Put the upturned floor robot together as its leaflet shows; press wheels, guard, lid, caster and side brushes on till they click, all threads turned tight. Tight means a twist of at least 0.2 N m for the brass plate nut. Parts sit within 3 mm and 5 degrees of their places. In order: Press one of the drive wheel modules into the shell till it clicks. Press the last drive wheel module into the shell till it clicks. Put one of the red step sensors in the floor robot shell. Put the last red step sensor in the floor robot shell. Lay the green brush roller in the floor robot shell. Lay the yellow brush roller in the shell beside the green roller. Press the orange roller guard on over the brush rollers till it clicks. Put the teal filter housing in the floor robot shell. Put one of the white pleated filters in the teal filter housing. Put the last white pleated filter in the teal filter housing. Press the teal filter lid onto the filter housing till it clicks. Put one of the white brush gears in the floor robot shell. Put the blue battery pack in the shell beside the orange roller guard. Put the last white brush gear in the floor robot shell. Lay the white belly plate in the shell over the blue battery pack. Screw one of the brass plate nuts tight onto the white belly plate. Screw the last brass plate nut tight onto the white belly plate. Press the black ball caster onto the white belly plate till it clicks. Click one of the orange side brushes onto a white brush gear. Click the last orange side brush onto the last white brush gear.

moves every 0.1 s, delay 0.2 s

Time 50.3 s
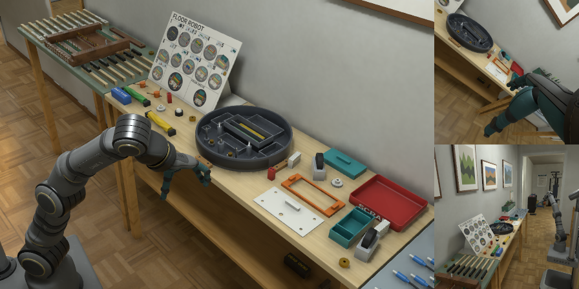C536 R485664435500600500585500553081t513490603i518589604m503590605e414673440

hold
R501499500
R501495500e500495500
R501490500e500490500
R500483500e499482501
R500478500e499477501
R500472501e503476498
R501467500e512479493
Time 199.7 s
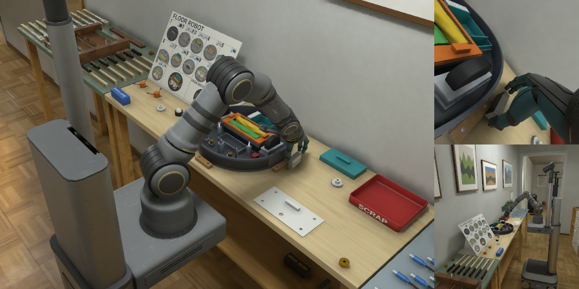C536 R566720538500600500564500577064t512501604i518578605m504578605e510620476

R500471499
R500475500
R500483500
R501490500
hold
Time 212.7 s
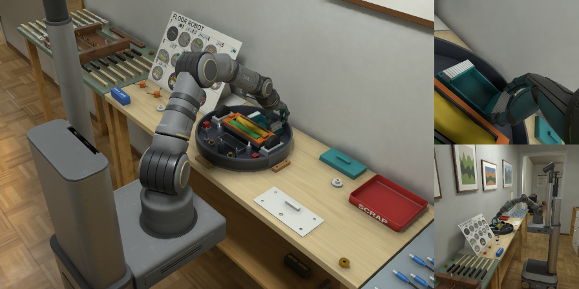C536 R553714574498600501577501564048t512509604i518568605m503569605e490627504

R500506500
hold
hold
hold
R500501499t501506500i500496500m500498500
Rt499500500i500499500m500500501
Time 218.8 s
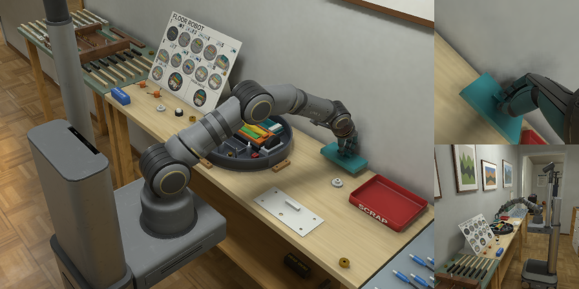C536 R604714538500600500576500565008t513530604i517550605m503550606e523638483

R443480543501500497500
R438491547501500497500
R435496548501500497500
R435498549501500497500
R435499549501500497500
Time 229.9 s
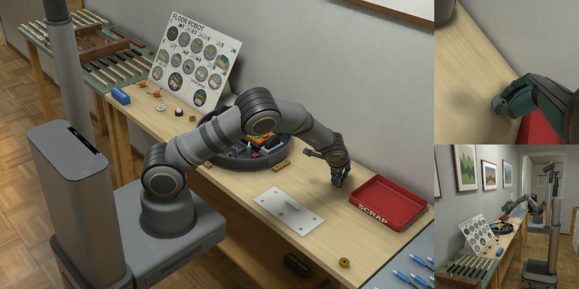C536 R595725514500600499568500573016t513525605i518554605m503554605e525631462

Rm500496500
Rm500495500
Rt500502500m500501500
Rt500506498i500497499m500500499
Rt501510498i500494499m500499499
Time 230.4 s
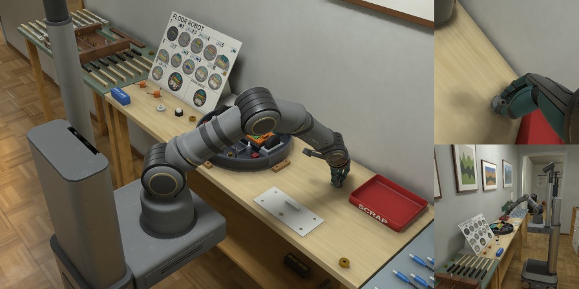C536 R595725514500600499568501573015t513524605i518555605m503548605e525631462

Rt501511496i500493498m500497498
Rt500508498m500496499
Rt500508498i500496499m501495498
Rt500504500i500498500
Rt500504499m500496499
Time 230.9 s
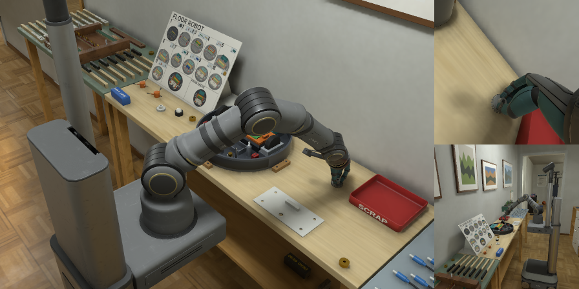C536 R595725514500600499568501573009t513529603i518551604m503549605e525631462

hold
Rm500497499
Rt499506499i499497499m500496499
R500499500
R500494500
R500487500
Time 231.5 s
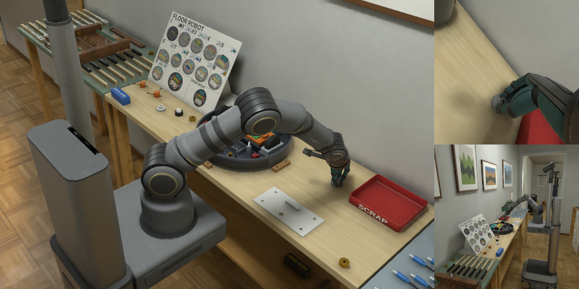C536 R595725514500600499568501573009t513528604i518551605m503548605e525631462

R500471500
R496457501500498500500
R482447505500490500500
R464447511500481500500
R445459516500470500500
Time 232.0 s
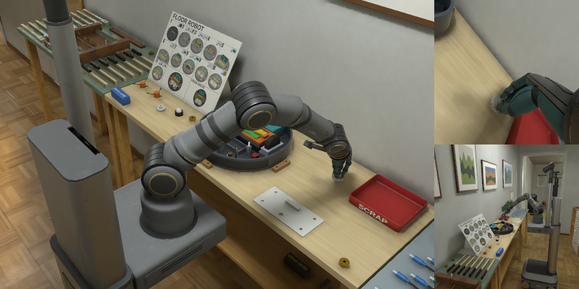C536 R595716514500600499568500574009t513528605i517551605m503548606e522628462

R431474521500462500500t500508498i500496499m501495498
R422488523500457501500t500509497i500495499
R419495525500455501500i500495498m501495497
R417498525500454501500
R417499525500454501500
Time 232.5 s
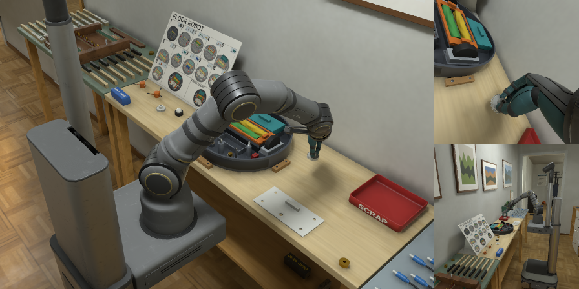C536 R572703521501600499531500595008t513529605i517550605m503548606e512618455

R417500525500453501500
R417500525500454501500
R419501524500455501500
R424502523500458501500
R437505518500465501500e504502514
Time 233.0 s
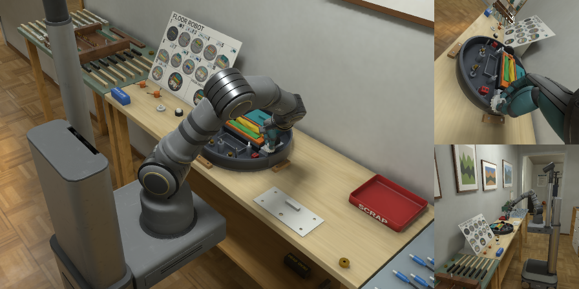C536 R540703530501600499471501596008t513528605i518550604m503548605e509616453

R452508514500473501500
R471509508
R486508504t499506498i500498500m500496499
R495506501
hold
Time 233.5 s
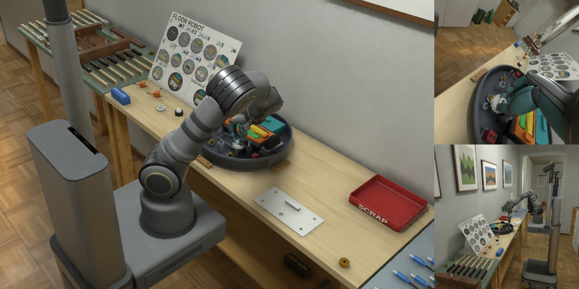C536 R519705537501600499436501577008t513528605i518550604m503548605e510616458

R500501500500499500500i500497499
hold
hold
hold
R500500500
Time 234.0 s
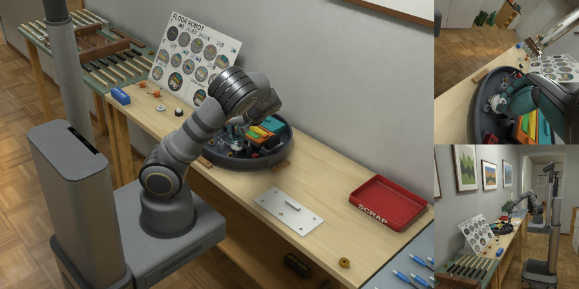C536 R518706537501600499434501575008t512528604i518550605m503548606e511617459

R500502500
R500504500501500500500
R500506500
R500507500
R500507500
R501508500
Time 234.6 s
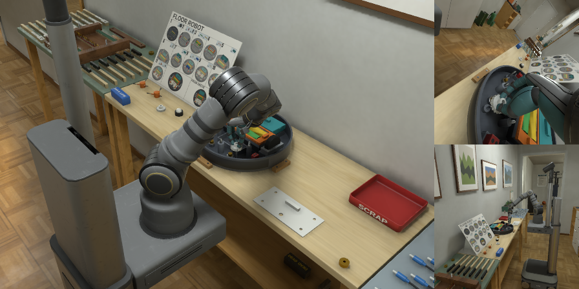C536 R518707537501600500434500575008t512528604i518550605m503548606e512618459

R501508500
R501508500
R500508500
R500507500
R500508500
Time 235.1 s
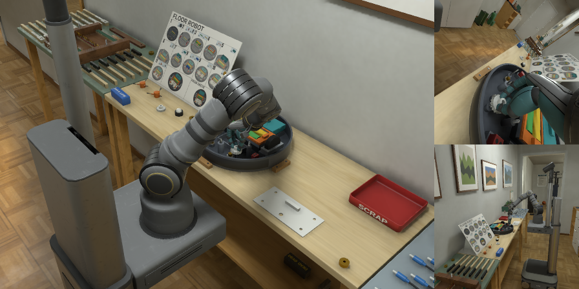C536 R518711537501600500434500575009t512528604i518550605m503548605e514619459

R501508500
R501508500
R501508500
R501507500
R500507500
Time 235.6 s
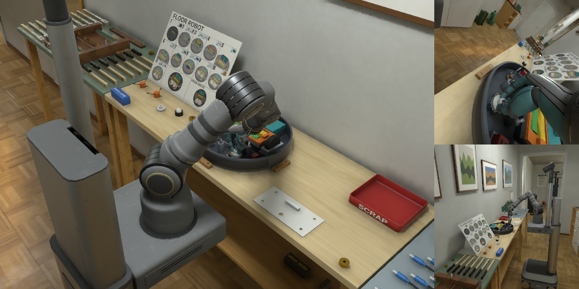C536 R518714537501600500434500575009t512528604i518550605m503548605e516621460

R501508500
R500508500
R501508500
R500506500
hold
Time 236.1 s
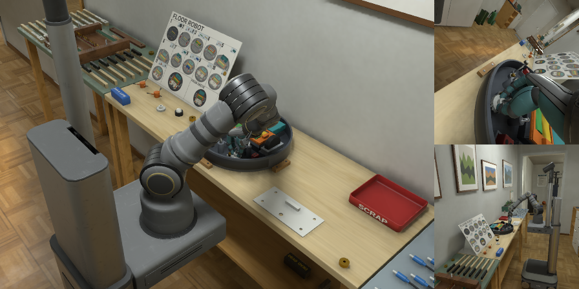C536 R518717537501600500434500575009t512528604i518550605m503547605e517622460

hold
Rt501507498m501496498
Rt501508498i499497499
Rt501509497i499496498m501495497
Rt501510497
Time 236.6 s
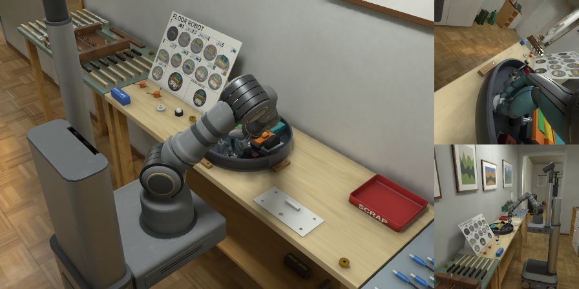C536 R518718537501600500434500575008t513528604i518550605m503547605e518623461

Rt500505499i500498500m500497499
Rt499500500i500500501m500500501
R500500500t500499500i500501500m500501500
Rt500498500i500502500m500502500
R501497500t500498500i500503500m500503500
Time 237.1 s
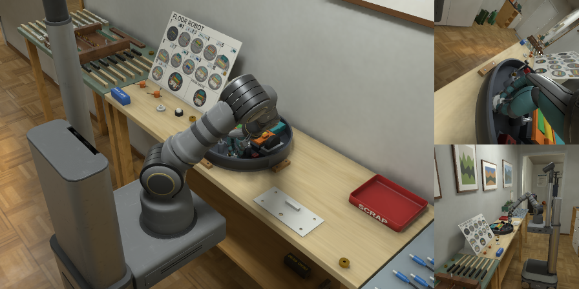C536 R518718537501600500434500575010t513527605i518551605m504548605e518623461

R501491500t500497500i500503500m500503500
R499478501t500495500i500506500m500508500
R497463504t500496500i500504500
R488455515
R474457532
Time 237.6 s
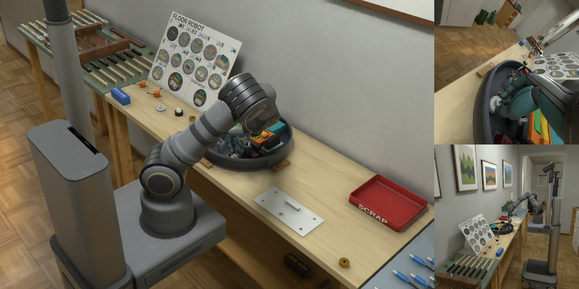C536 R518714537501600500434500575019t513523605i518556605m504554605e517622460

R460468548
R450481560
R446491565
R444496567
R444499567
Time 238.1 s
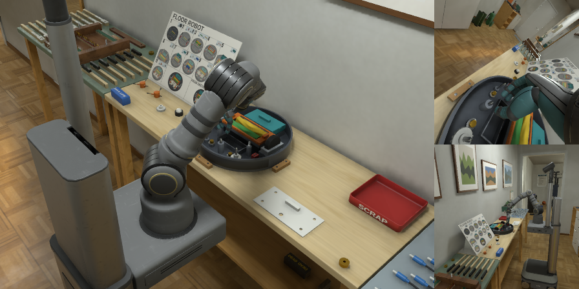C536 R506701552501600500434501575024t513521605i518557605m504557605e509616466

R443500567
R443500567
R443500568
R445504566
R447509563501500501500
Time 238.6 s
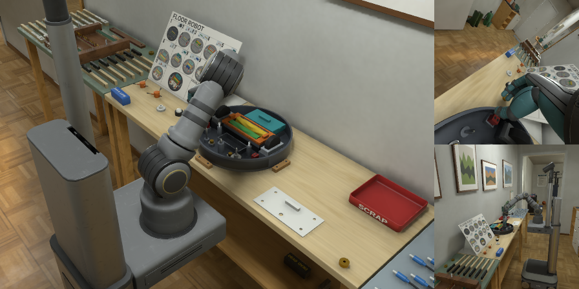C536 R484701578501600499434501575024t513521605i518557605m504557605e505621487

R456518552
R471526535
R485528519
R495522508
R499514503
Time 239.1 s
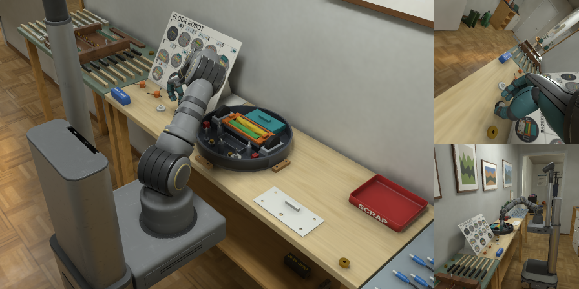C536 R466706599499600499434500575024t513521605i518557605m504557605e496633507

hold
hold
hold
R501500499
hold
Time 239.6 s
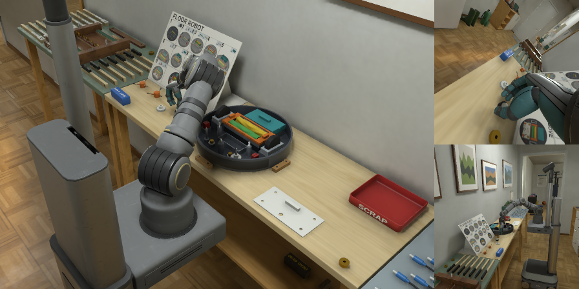C536 R465711601500600500434500575024t513521605i518557605m504557605e495637510

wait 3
R501499498
hold
hold
R501499499
hold
hold
R501499499 B499503500
B497511500
B494523500
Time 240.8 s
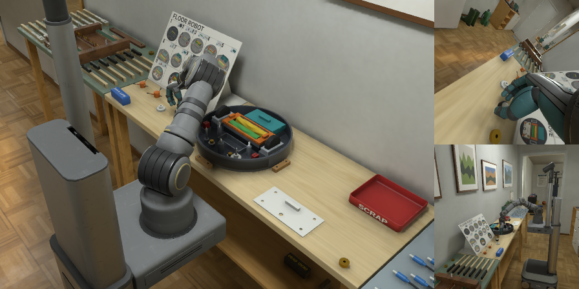C536 R466711600500600500434500575024t513521605i518557605m504557605e495637509

B491535499
B489546499
B487555499
B485561499
B483564499
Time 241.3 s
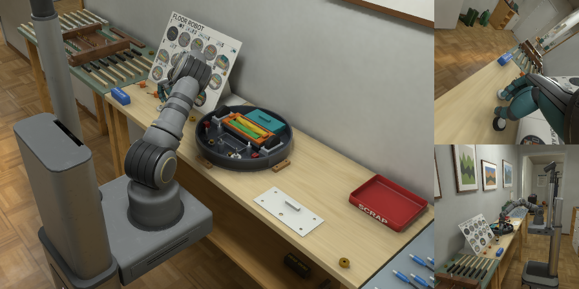C536 R455711608499600500434500575024t513521605i518557605m504557605e484637517

B483565499
B484564499
B485560499
B486554500
B488545500
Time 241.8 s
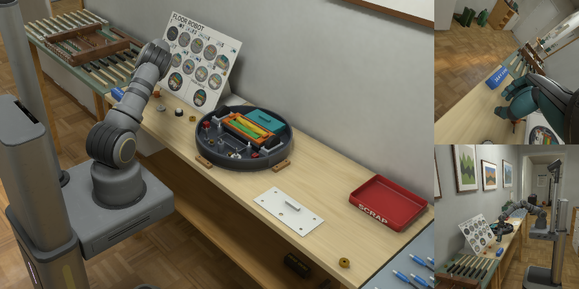C536 R428711628500600500434500576024t513521605i518557605m504557605e457637537

B491534499
B495522499
hold
hold
hold
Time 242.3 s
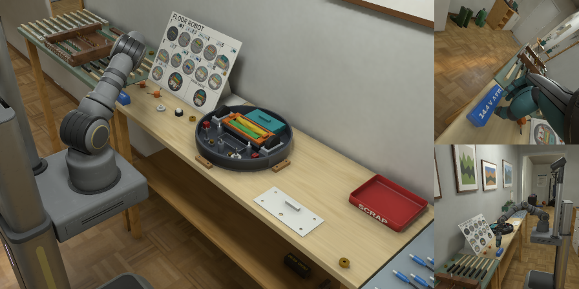C536 R410711640500600500435500576024t513521605i518557605m504557605e439637549

hold
hold
Rt500499500i500503501
Rt500487502i500517501m500509501
R501499499t500467498i500536495m500524499
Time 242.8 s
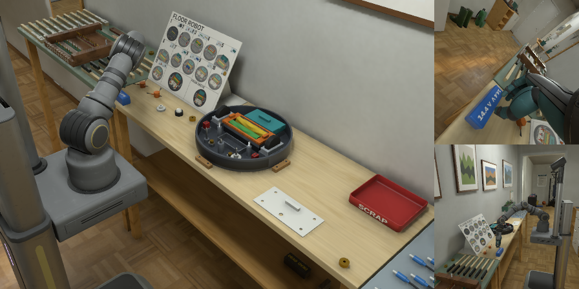C536 R410711641500600500435500576024t513521605i518557605m504557605e439637549

Rt499457490i500541489m500540493
Rt499460483i500534486m500543486
Rt499475485i500522487m500529488
Rt501488491m500517490
hold
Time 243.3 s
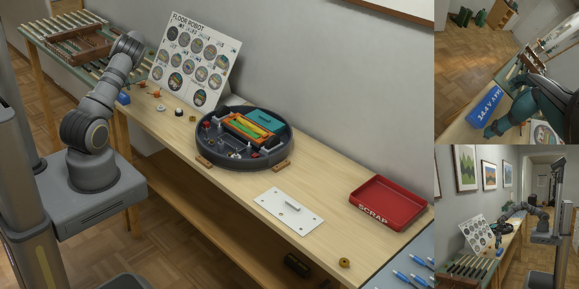C536 R410711640500600500435500576081t512481599i518598597m504594601e439637549

Rt501497497i500502499
R500501500500501500500t500505504i500496504m500495504
R498505500500502500500t500505504m500495504
R495513500500503500500t500504504i500495504m500495504
R492522499500504500500t500502502i500496503m500497502
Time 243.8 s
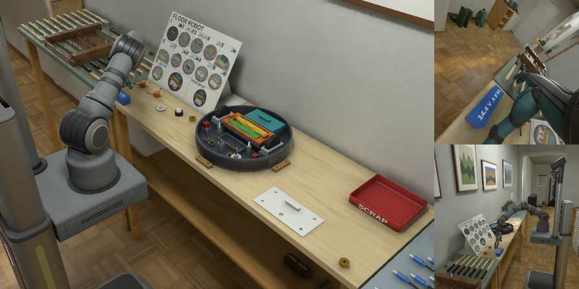C536 R410711640500600500435500576081t512470590i518609590m503610592e439637549

R492527499500504500500
R495527499t500499500i500499500m500501500
R498521500500502500500t500501500i500497502m500498501
R500514500t500500499i500501500m500500501
Rt500501500i500499500m500499500
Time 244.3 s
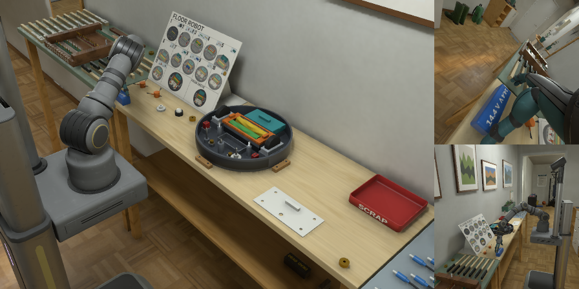C536 R407719641500600500438500579081t513474595i518603595m503604596e438639551

Rt500504502i500497501m500498500
Rt500499500i500499500m500499500
R501500499t500501501i500499501m500499501
Rt500503502i500497502m500499501
Rt500506503i500496502m500498501
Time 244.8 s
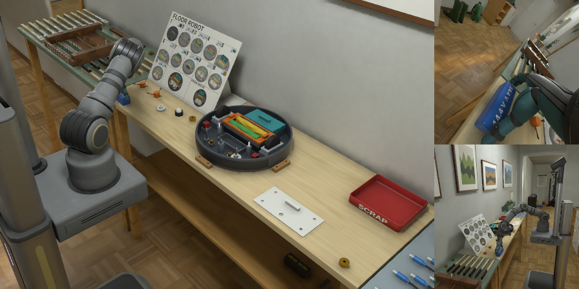C536 R407722641500600500439500579081t513476595i518601596m503602596e438641552

Rt500498499i500503498m500502499
Rt500502502i500499502m500497503
R501500499t500502502
Rt500503502m500496503
Rt500503502i500494504m500495504
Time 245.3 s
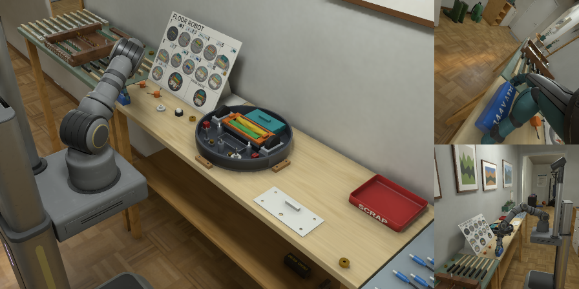C536 R407722641500600500439500579081t513478597i518601597m503601598e438641552

Rt500503501i500493504m500495503
Ri500492504m500495503
Rt500498499i500497501m500494503
Rm500494503
Rt500498499m500495502
